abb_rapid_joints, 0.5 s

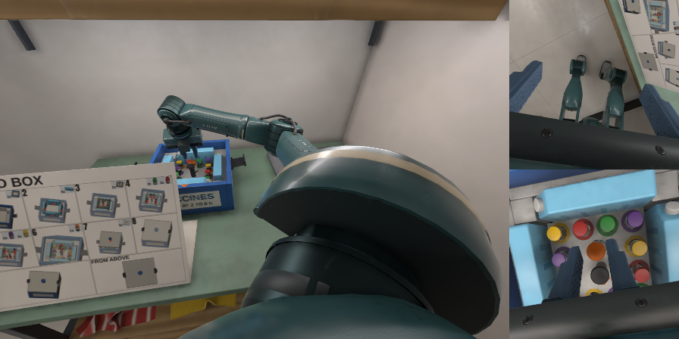R joints 68 55 -59 81 -126 91 67, 568 -446 935, 27 -29 -92, -74 -67 0, 28. L joints 114 22 -78 76 108 -115 60, 469 103 1190, 0 0 -100, 0 -100 0, 110. Torso joints 369. Base. Head -59 38. Camera 74 -74 1309, 41 -68 -61, -86 -51 0
T_ROB_R: MoveAbsJ [67.6,55.4,-59.3,81.3,-126.1,90.9,66.9], vmax, fine, tool0;
T_ROB_R: g_MoveTo 27.9;
T_ROB_L: MoveAbsJ [113.6,21.9,-77.7,75.6,107.7,-115.0,60.1], vmax, fine, tool0;
T_ROB_L: g_MoveTo 110.0;
Set_torso [368.6];
Set_base [0.0,0.0,0.0];
Set_head [-59.1,37.8];

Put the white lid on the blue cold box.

T_ROB_R: MoveAbsJ [72.1,54.9,-57.4,76.0,-117.4,94.2,49.0], vmax, fine, tool0;
T_ROB_R: g_MoveTo 61.9;
Set_base [0.0,0.1,0.0];
